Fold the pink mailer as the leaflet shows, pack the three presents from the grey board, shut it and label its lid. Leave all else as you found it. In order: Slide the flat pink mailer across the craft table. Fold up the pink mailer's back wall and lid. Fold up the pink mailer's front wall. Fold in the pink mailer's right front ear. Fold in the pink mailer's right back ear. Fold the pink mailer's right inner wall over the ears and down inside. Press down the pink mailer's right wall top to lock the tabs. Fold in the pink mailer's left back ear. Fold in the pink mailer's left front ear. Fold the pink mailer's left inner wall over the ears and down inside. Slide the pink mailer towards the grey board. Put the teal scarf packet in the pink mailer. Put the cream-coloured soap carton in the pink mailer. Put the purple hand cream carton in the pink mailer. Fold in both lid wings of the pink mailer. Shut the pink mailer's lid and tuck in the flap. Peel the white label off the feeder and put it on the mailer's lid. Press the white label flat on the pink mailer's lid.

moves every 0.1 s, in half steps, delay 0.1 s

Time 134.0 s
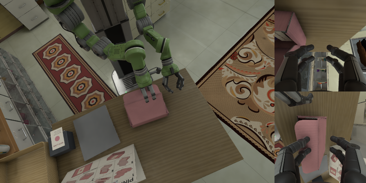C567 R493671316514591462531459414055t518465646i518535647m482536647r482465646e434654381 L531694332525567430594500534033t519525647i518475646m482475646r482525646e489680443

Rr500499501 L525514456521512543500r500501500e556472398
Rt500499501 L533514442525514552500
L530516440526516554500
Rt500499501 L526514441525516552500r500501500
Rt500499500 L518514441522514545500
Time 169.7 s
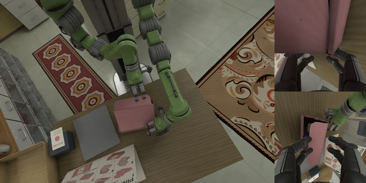C567 R480667316509584446537447424045t518470647i518530647m482530646r482470647e426659384 L497709274448580470583556506036t519526647i518474646m482474647r482526647e509656367

R450530562478440539500
R453544547479442545500
R459552527484442548500
R467556509488442550500
R471558490490442549500
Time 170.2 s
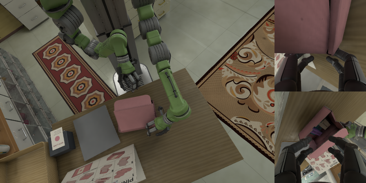C567 R469676328511576436585460467045t518470647i518530647m482530646r482470647e410674398 L497710273448580470583556506035t519526647i518474646m482474647r482526647e509656367

R471562478490442549500
R471560471491446547500
R477556468490454541500
R486538474494470528500
R494516489497486513500
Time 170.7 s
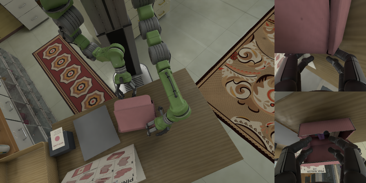C567 R462691321511575435599497513045t518470647i518530647m482530646r482470647e402683401 L497710273448580470583556506035t519526647i518474646m482474647r482526647e509656367

hold
hold
R500498502t500501500i500499500r500501500e496492503 Le502488498
R503502493491500498500t500502500m500499500
R505508485485500497500t500507498i500491498m500492498r500509498
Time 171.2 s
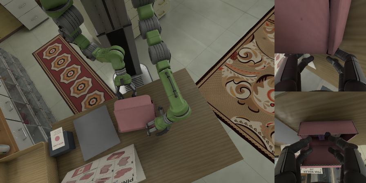C567 R462692320511575435599500516045t518470647i518530647m482530646r482470647e401683401 L497710273448580470583556506035t519526647i518474646m482474647r482526647e509655367

R508512480479500498500t500503500i500497500m500498500r500502500
R511510475477500497500t500507500i500493500m500494500r500507500
R511512473479500496500t500503501m500492501
R509514474481500496500t500505500i500493500m500489500r500507500
R507516474485500497500t500505500m500496500
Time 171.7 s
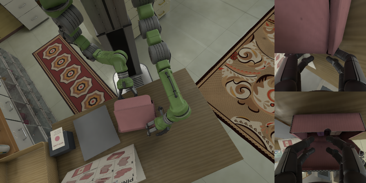C567 R465695313513562422599500516029t518478647i518523647m482522646r482477647e399687403 L497710273448580470583556506035t519526647i518474646m482474647r482526647e509654367

R506516472487500499500t500505500i500495500m500495500r500505500
R504516472489500498500t500505500i500495500m500496500r500505500
R504516471489500498500t500505500i500495500
R504518472491500498500t500505500i500495500m500495500r500505500
R502518473493500497500t500505500i500495500m500496500r500505500
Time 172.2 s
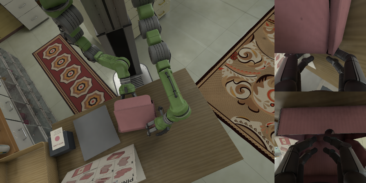C567 R467700305513553416599500516014t518485647i518515647m482515646r482484646e400689402 L497710273448580470583556506035t519526647i518474646m482474647r482526647e509654367

R501518477496500499500t500502499i500497499m500498499r500503499
R502520481t500508497i500488496m500489496r500511496
R503522483504500501500t500502499i500498499m500498499r500502499
R501522485511500502500t500506498i500492497m500492497r500508497
R501514485t500497502i500504502m500504502r500497502
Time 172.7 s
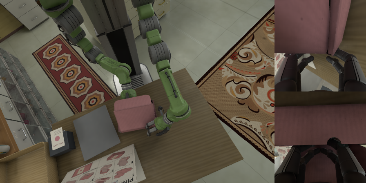C567 R468705299513553416599500516000t518492645i518507645m482508644r482492644e402691400 L497710273448580470583556506035t519526647i518474646m482474647r482526647e509654367

R501504485504500501500r500497502
R501502485500500500500
R501500485496500499500t501495501i500506502m500504501r500496501
R500494492487500499500t501495501i500506502
R499484504481500498500t501494501i500507502r500497501
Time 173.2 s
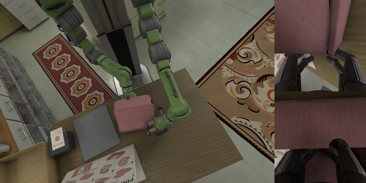C567 R468706295513554417599500516006t518489646i518511646m482512646r482489646e404690398 L497710274448580470583556506035t519526647i518474646m482474647r482526647e509654367

R494470530t500493500i500506500m500505500r500495500
R491464555498500498500t500498499i500502499m500503500r500497500
R488464568508500500500t500495499i500506499m500508500r500492499
R489468572515500501500t500499500i500502500m500503500r500497500
R491468571523500503500t500493500i500507500m500508500r500492500
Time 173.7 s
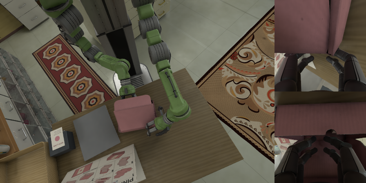C567 R466699306514551415599500516020t519481646i518518646m482518646r482483646e399690403 L497709274448580470583556506035t519526647i518474646m482474647r482526647e509654367

R494468567530500506500t500497500i500503500m500503500r500497500
R494470559534500507500t500492500i500508500m500508500r500492500
R496474548534500505500t500492500i500509500m500509500r500491500
R498482531521500504500
R499492513509500502500
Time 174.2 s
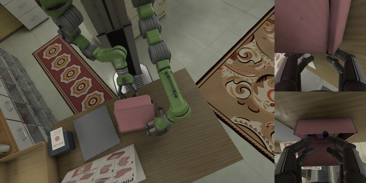C567 R465692320512571430599499516039t519472646i518527647m482527646r482473646e400685402 L497710273448580471583556506035t519526647i518474646m482474647r482526647e509654367

hold
R498498502502500500500
hold
hold
R506478517503516485500t500499500i500501500r500499500
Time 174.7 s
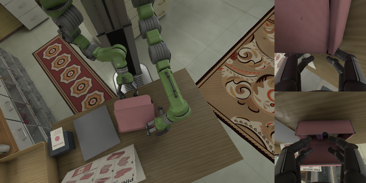C567 R465692321511572432599500516045t519470646i518530647m482530646r482470647e401683402 L497710273448580470583556506035t519526647i518474646m482474647r482526647e509654367

R511456532508534468500m500501500
R518442537509548455500
R522438534510556449500t500499500i500502500m500502500r500499500
R525438523511560447500m500501500r500499500
R528442508511562447500t500498500m500502500r500498500
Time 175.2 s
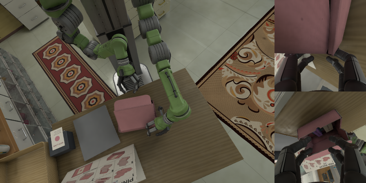C567 R469680329511573433592467479047t519469646i518531647m482532646r482469647e405679400 L497710273448580470583556506035t519526647i518474646m482474647r482526647e509654367

R534448489514562448500m500501500
R541452471518562447500i500501500m500502500r500498500e567464459
R543462454520560449500e573464448
R545470440521560453500t500499500i500502500
R538480429520554461500
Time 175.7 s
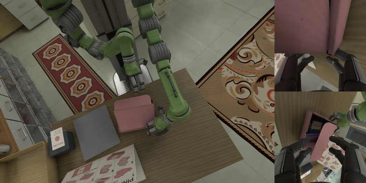C567 R479668322509578439544442432050t519467646i518533647m482533646r482467646e420669392 L497710273448580470583556506035t519526647i518474646m482474647r482526647e509655367

R530492428518544468500i500501500
R514514452510526480500
R502534481
R496542509493500497500
R495540526487498499500
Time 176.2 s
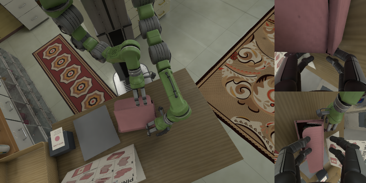C567 R485670309508583445513445418052t519466646i518534647m482534646r482467646e428662382 L497710273448580470583556506035t519526647i518474646m482474647r482526647e509654367

R494542530485500499500
R495542526485500497500
R496544521485500497500t499499500
R495544515487500499500m500501500r500499500
R498542500489500498500
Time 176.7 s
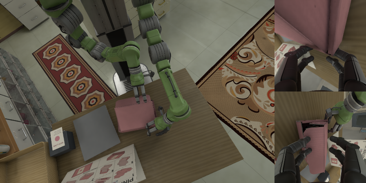C567 R484682315510575435512434426052t518466646i518534647m482534646r482467646e421673390 L497710273448580470583556506035t519526647i518474646m482474647r482526647e509654367

R501536487m500499500r500500501
R503528475508500500500t500504499i500494499m500494499r500506499
R504520469519500504500t501509499i500487498m500487498r500513498
R503512475515500503500t501517497i500476494m500477494r500524494
R501508485t500518496i500476493m500476493r500527492
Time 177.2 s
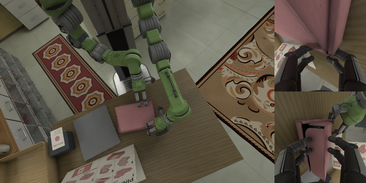C567 R484690310509578439512438423039t518471645i518526645m482526645r482470646e421675389 L497709273448580470583556506035t519526647i518474646m482474647r482526647e509654367

R499508496496498499500t500506499i500491498m500491498r500513497
R498506500491498498500t500495501i500505502m500505502r500498501
Li500500501
Rt500494501i500508502m500508502r500494502
R500500498t500496501i500506501m500506501
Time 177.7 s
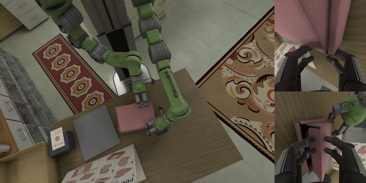C567 R484691310510577437512436424030t519475645i518521645m482521645r482477645e420676389 L497709273448580470583556506035t519526647i518475647m482474647r482526647e509654367

Rt500497501i500505501m500505501r500497501
Rt500497501i500504501m500504501r500498501
Rt500499500i500501500m500502500r500500501
R499508504496500499500t500503499i500496499m500496499r500505499 Li500500499
R497516507491498498500r500506499
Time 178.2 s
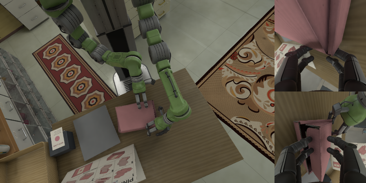C567 R485691309510577437512436424039t519471646i518526646m482527646r482472646e420676389 L497709273448580470583556506036t519526647i518474647m482474647r482526647e509654367

R494520511489498498500t500505499i500494499m500494499r500508498
R495516513t500503500r500506499
R495510515506498501500t500501500i500498500m500498500r500503500
R495504515519498504500t500497501i500503501m500503501r500498501
R496498511526500505500t500494501i500506501m500506501r500495501
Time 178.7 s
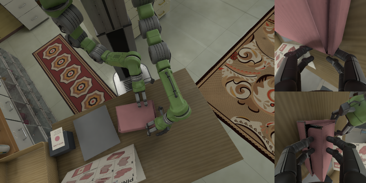C567 R484695312512576436513435425033t519476645i518524646m482524645r482475646e417678392 L497710273448580471583556506036t519526647i518474646m482474647r482526647e509654367

R499496504529500504500i500506501m500506501r500495501
R498496502528500504500i500505501m500505501
R498496502523500503500i500503500m500502500
R498496502515500503500i500501500
hold
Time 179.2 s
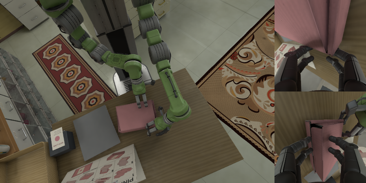C567 R484695314508589455515454412046t519470646i518532647m482531646r482470647e422671386 L497710273448580470583556506036t519526647i518474646m482474647r482526647e509654367

Ri500499500m500499500
hold
R498500502
R497504505502500500500i500498500
R497508507506500501500
R497510507509500502500
R497510507509500502500m500498500
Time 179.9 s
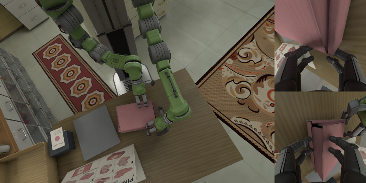C567 R483695314508590457515456411046t519470646i518532647m482531646r482470647e423670385 L497710273448580470583556506036t519526647i518474646m482474647r482526647e509654367

R497510507506500501500i500497499
R497510507506500501500m500497500
R497510507508500500500i500496499
R499510504508500500500
R499510504509500502500m500497500
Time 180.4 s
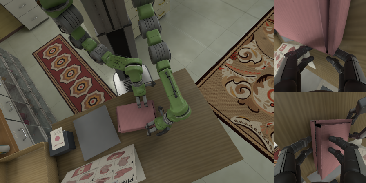C567 R483699316506593464516463408045t519470646i518531646m482531647r482470647e423669383 L497710273448580470583556506036t519526647i518474646m482474647r482526647e509654367

R499512504509500502500
R498512502508500500500
R496512503508500500500
R497510505508500500500i500500501
R499510504506500501500i500501501
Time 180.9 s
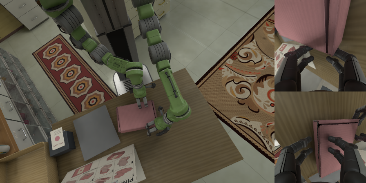C567 R483702316505595471516470406043t519470646i518528646m482530647r482470647e424668382 L497710273448580470583556506036t519526647i518474646m482474647r482526647e509654367

R498512502506500501500
R498512502506500501500i500502500
R498508502506500501500
hold
hold
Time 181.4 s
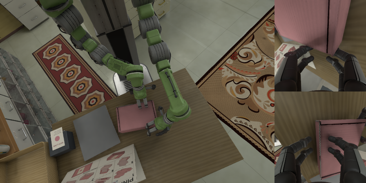C567 R483704317505597476517475404044t519470646i518530647m482530647r482470647e425667380 L497710273448580470583556506036t519526647i518474646m482474647r482526647e509654367

R498484500500500500500i500499500r500501500 L506480499500492500500
R496466499t500502501i500497500m500497500r500502500e508490490 L512464498500484500500t500499500i500502500m500501500r500499500
R488448484498498500500t500502500i500495499m500496499r500505499 L516456499500484500500t500497499i500505499m500505499r500494499
R476448464496498501500t500508498i500488497m500489497r500512497 L517458503500490500500t500498500i500502500m500502500r500498500
R455454434492496500500t500501500i500499500m500499500r500501500 L517464503t500498500i500503500m500504499r500496499
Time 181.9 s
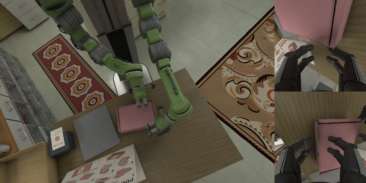C567 R482699315504597476517476405041t519471647i518528647m482528647r482472647e426665379 L500704273451580466582556512033t519525646i518475646m482475647r482525647e509654368

R436470409490496500500t500506499i500493499m500493499r500506499 L513474501t500494499i500508498m500508498r500492498
R425478395488494501500t500499501i500502501m500503501r500497501 L507480503t500499500i500501500m500501500r500499500
R418480393485494499500t500502500i500497500m500497500r500503500 L505482503t500496499i500505499m500505499r500494499
R413482398484494499500t500507498i500490497m500490497r500511497 L507486505t500501501i500498501m500498501r500503501
R406482405482494500500t500500501i500500501m500500501r500500501 L507486505t500499501i500500501m500500501r500501501
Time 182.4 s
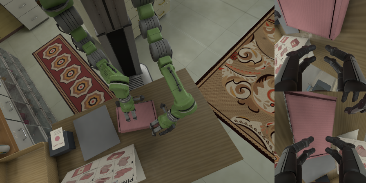C567 R467690292506595468521468408031t519476646i518522646m482522646r482477646e422663369 L503698273451580465582556514024t519521646i518481645m482481646r482519646e511651369

R397480419481496498500t500503499i500496499m500496499r500504499 L508486507t500499500i500502500m500502500r500498500
R386482436481496496500t500498501i500505502m500506502r500494502 L508486509t500499501i500500501m500500501r500500501
R376484457478496494500 L510484508t500497499i500503499m500503499r500496499
R369486479478496494500t500499501 L510484508t500494499i500508498m500508498r500492498
R364486496478496492500 L510484510t500498500i500501500m500501500r500498500
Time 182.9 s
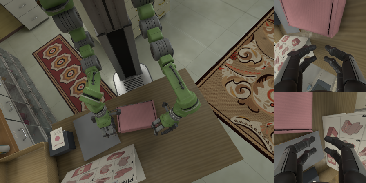C567 R439686271510588454524453415026t519478646i518520646m482521646r482479646e411667365 L506694274451580465582556514022t519519647i518481646m482482646r482518646e512650369

R362488506478496492500t500499500 L511486512t500497499i500505499m500505499r500495499
R364494514478496492500t500503499i500495499m500494499r500505499 L513482514498504500500t500502501i500497502m500497502r500504502
R365496518478496492500t500501500i500500501m500499500r500501500 L514480518498508500500i500498501m500498501r500502501
R366500524476494491500i500501500 L515482523498518498500t500501501i500498501r500503501
R368502532476494491500t500498501i500501501 L514482528498526498500m500499500r500501500
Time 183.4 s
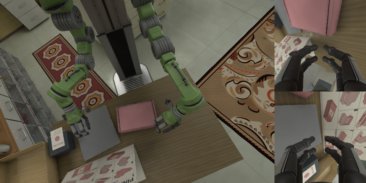C567 R407683272518578440523437426025t519479646i518520646m482520646r482479646e395676377 L508690276451580466582556512015t519516646i518485646m482485646r482514646e514648370

R370504542476496493500t500500501i500501500 L513482532497534496500t500499500
R371504548476496493500 L514482538495540497500
R375504555476494491500 L515482540495544497500t500496498i500505498m500505498r500494498
R380504560476494491500e486510519 L513484540495544497500t500499500i500501500m500501500r500499500e517478484
R393504557478496492500 L510486537497540496500t500497499i500504499m500504499r500496499e513486485
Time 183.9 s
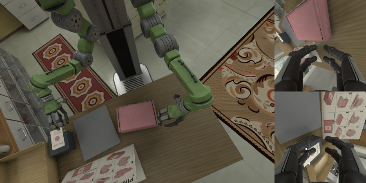C567 R370684282529559424520419445026t519479647i518521647m482521646r482479646e387682389 L512686285444580480583554483015t519515646i518484646m482484646r482515646e518643369

R415504551482498494500 L509488531498534498500t500495499i500507498m500507498r500493498e510486488
R451502531489498496500 L504492520498520500500t500501501i500499501m500499501r500502501
L502494508500508500500
L501498504
hold
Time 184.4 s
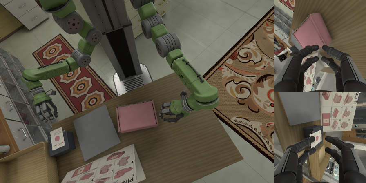C567 R352684292534547418517412457026t519479647i518521647m482521646r482479646e383684392 L514683291442581492577552463010t519513646i518487646m482487646r482513646e520640367

hold
R501498504
R494512499493502497500t500501499i500499500m500499500r500501500
R484534493482502494500
R475558487471500488500t500502500i500498500
